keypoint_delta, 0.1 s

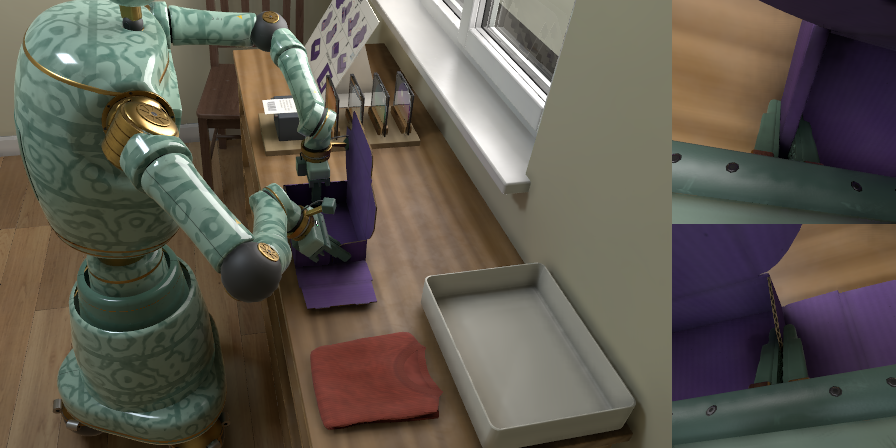R 57 901 980, 72 68 12, 17 0 -98, 2. L -9 907 1181, 1 100 1, 19 1 -98, 9. Base. Camera 931, 3 64 77, 100 -4 0

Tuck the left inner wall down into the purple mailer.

R501511499499501494498501503 L502511498497501509498500500 B500500500
